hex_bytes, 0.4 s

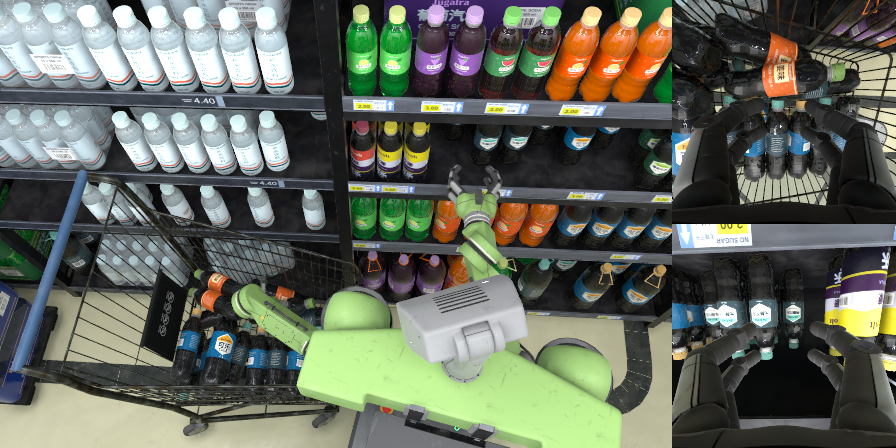R 274 1242 782, 8 26 96, -100 0 8, 59, tips 18 -38 147, 18 37 147, -18 37 147, -18 -37 147. L -288 1726 604, 11 97 21, 99 -9 -6, 43, tips 18 30 146, 18 -29 146, -18 -29 146, -18 29 146. Base. Camera 2432, -5 88 47, 100 5 0

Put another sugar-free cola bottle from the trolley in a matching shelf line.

80080080080080080087F8008008008008008008008008008008008006937BEAA98C041E815A968007FE80D8007F180F8007F180F80080F80F800800800
